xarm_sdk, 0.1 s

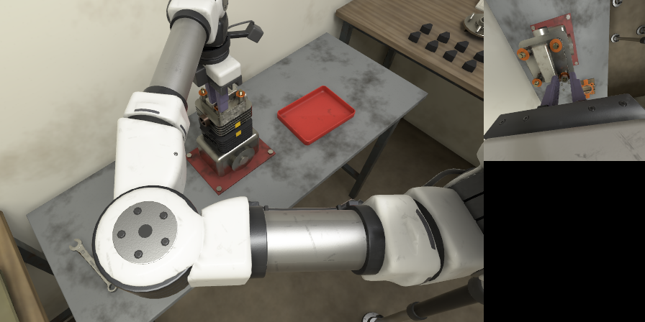R 706 46 978, 1 -1 -100, -100 2 -1, 21. Base. Camera 305 287 1458, 45 -32 -84, -63 -77 -4
arm.set_servo_cartesian([706.0, 46.4, 978.2, -179.4, -0.4, -90.9])
arm.set_gripper_position(163)
base.move(0.0, 0.0, 0.0)

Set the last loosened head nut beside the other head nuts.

arm.set_servo_cartesian([705.9, 46.7, 977.4, -179.5, -0.1, -118.4])
base.move(0.0, 0.2, 0.0)
